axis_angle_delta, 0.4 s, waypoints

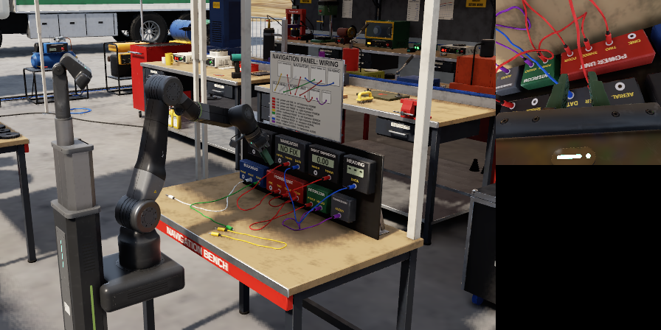R 650 24 225, 49 -13 -86, 26 97 0, 28. Base. Camera -794 -1802 878, 57 77 -28, 81 -59 0

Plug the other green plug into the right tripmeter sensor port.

position: -9.9 -0.2 -4.8; rotation: 0.00 0.00 -1.00 25.6
base: 0.0 0.0 0.0
